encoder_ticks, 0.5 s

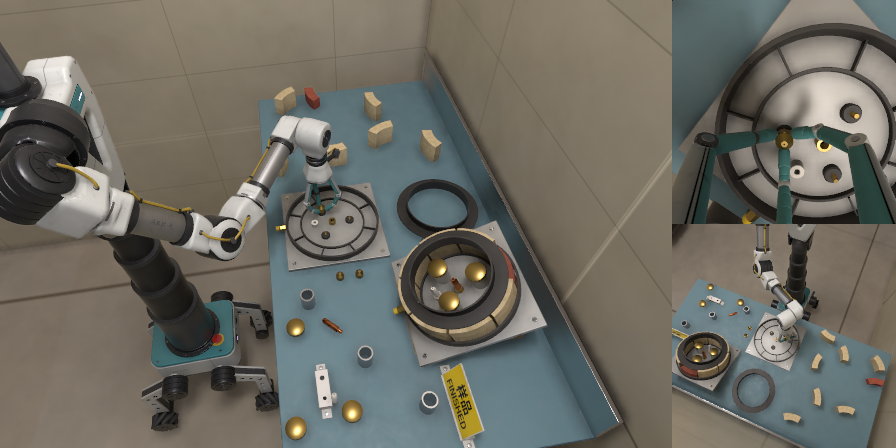R joints 35 -7 -53 77 25 -103 136, 521 112 37, -1 0 -100, 16 -99 0, 19, tips 0 -16 199, 15 8 199, -13 8 199. Torso joints 486. Base. Camera 448 -791 1086, 8 62 -78, 98 -18 -4
2447,1973,1445,2929,2328,871,3594,19,0,-16,199,15,8,199,-13,8,199,486,0,0,2048

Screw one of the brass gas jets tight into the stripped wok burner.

2487,2017,1371,2947,2409,899,3343,29,0,-20,199,18,10,199,-18,10,199,486,0,0,2048
